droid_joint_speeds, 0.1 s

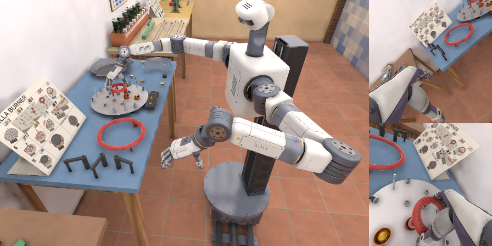R joints 87 44 -91 51 111 -58 -28, 713 -349 92, -9 6 -99, 86 51 -5, 96, tips 15 -12 122, 21 104 124, 4 96 126, -12 95 122, -27 97 106. L joints 76 100 -60 121 99 -66 3, 421 410 222, 0 0 -100, -94 34 0, 96, tips 15 12 123, 21 -106 124, 4 -106 125, -13 -107 122, -28 -104 102. Torso joints 622. Base. Camera 489 931 819, -11 -77 -63, -99 14 -1

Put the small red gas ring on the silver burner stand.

[-0.04, -0.02, 0.02, -0.03, 0.00, 0.02, -0.03, 0.14, 0.000, 0.000, 0.000, 0.000, 0.000, 0.000, 0.000, 0.000, 0.000, 0.000, 0.000, 0.000, 0.000, 0.000, 0.000, 0.00, -0.01, 0.00, -0.01, 0.00, 0.00, 0.00, 0.00, 0.000, 0.000, 0.000, 0.000, 0.000, 0.000, 0.000, 0.000, 0.000, 0.000, 0.000, 0.000, 0.000, 0.000, 0.000, 0.000, 0.000, 0.000, 0.00]
